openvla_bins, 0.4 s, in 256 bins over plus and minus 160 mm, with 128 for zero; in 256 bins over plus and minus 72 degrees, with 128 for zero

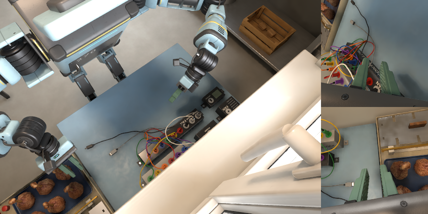R -291 216 762, 39 69 61, -69 66 -30, 23. L 53 -37 939, -57 68 46, 33 -32 89, 22. Base. Camera 991, 3 -39 -92

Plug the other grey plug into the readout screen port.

128 128 128 128 128 128 53 78 168 122 96 167 154 57 128 128 128
